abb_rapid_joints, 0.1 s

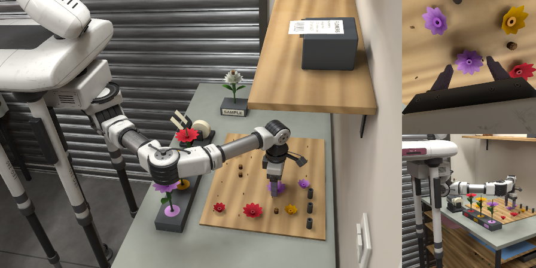R joints 42 90 -91 83 -90 88 -137, 828 -8 43, 0 0 -100, -5 -100 0, 78. Torso joints 635. Base. Camera 910 -976 997, -26 76 -60, 96 25 -10
MoveAbsJ [42.1,89.9,-91.4,82.6,-89.9,88.3,-136.7], vmax, fine, tool0;
g_MoveTo 78.2;
Set_torso [635.4];
Set_base [0.0,0.0,0.0];

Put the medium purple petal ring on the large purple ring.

MoveAbsJ [42.1,89.5,-91.7,82.5,-90.1,88.0,-136.7], vmax, fine, tool0;
Set_base [-0.2,-0.1,0.0];
